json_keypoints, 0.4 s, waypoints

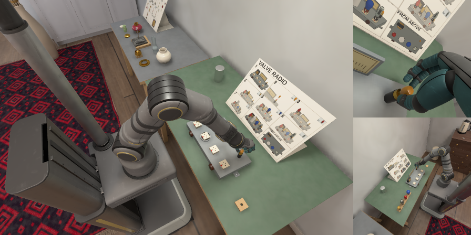R 487 -136 94, 0 -1 -100, 91 -41 0, 20, tips 12 23 104, 20 56 105, 6 55 105. Base. Camera 107 -347 835, 22 55 -81, 90 -43 -5
{"arm": {"points": [487.0, -135.1, 214.0, 468.5, -127.6, 94.0, 505.2, -144.0, 94.1], "thumb": [12.2, 22.9, 104.4], "index": [20.5, 55.8, 104.9], "middle": [5.6, 55.5, 105.1]}, "base": [0.0, 0.0, 0.000]}

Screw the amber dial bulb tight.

{"arm": {"points": [485.9, -137.5, 213.5, 468.1, -146.9, 93.5, 503.5, -127.5, 93.5], "thumb": [12.3, 22.4, 104.4], "index": [20.5, 55.7, 104.9], "middle": [5.6, 55.7, 105.2]}}
